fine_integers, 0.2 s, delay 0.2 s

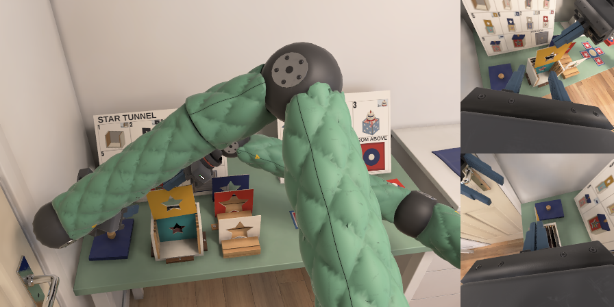R 821 423 1047, 8 78 -61, 100 -9 1, 1. L 747 536 1068, 67 -48 -56, -58 -81 0, 48. Base. Camera 69 445 1719, 77 -19 -61, -24 -97 0
82072,42316,104690,-17663,-16145,-8689,130,74684,53640,106779,24245,-7736,12889,4808,0,0,0

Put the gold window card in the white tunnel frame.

82062,41754,101358,-17302,-15780,-9022,34,74678,53613,106813,24253,-7744,12881,4808,2,0,-4
